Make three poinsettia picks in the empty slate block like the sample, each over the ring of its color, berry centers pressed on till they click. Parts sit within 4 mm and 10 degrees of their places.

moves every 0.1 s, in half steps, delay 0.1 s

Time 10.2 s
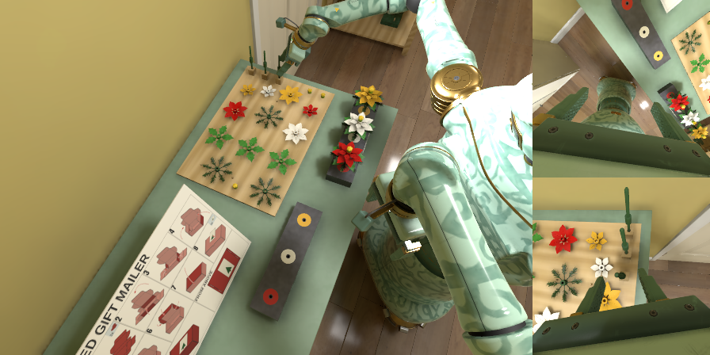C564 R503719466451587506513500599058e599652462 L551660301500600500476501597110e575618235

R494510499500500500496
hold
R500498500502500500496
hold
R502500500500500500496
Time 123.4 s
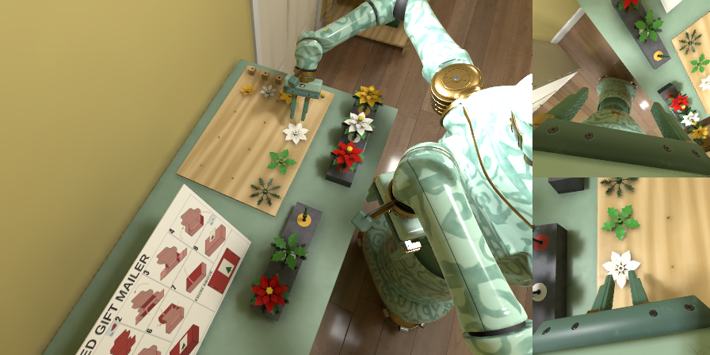C564 R517723414487587452404500527026e590656461 L551660301500600500476501597110e575618235

R494530473
R493534469
R497530476
R499524486
R499518496
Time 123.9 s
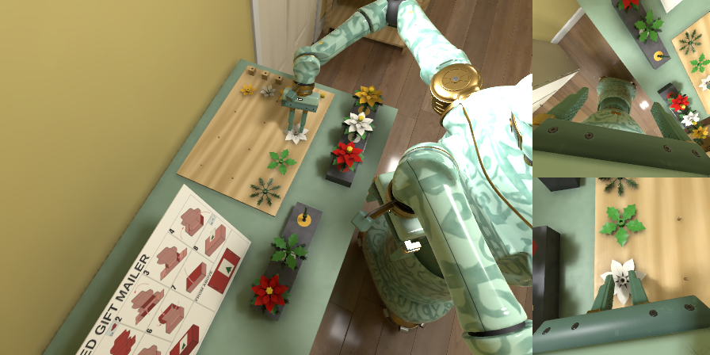C564 R515731407487587452404500527026e585658460 L551660301500600500476501597110e575618235

R500516500
R502510500
hold
hold
R502502500500500500496
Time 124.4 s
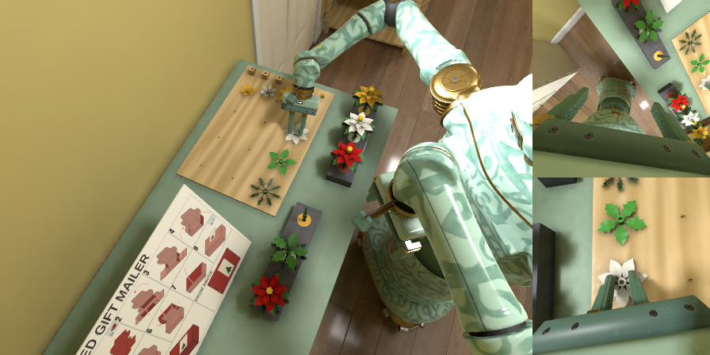C564 R515734407487587452404500527026e584659460 L551660301500600500476501597110e575618235

hold
R500500500500500500496
R500500500
R500500500500500500496
hold
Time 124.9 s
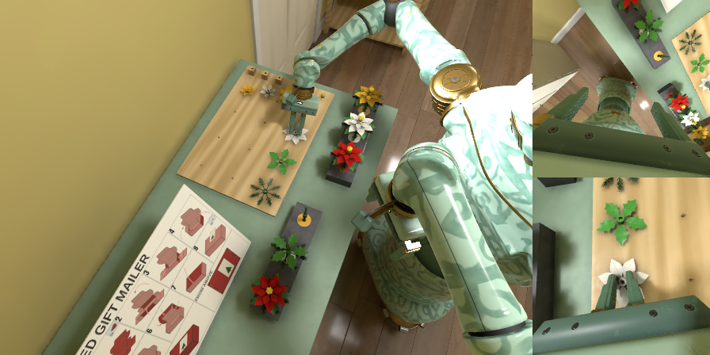C564 R515734407487587452404500527015e584659460 L551660301500600500476501597110e575618235

R502500500500500500496
hold
R500498500
R500488500
R500476500500500500506
R501460494
R497446484
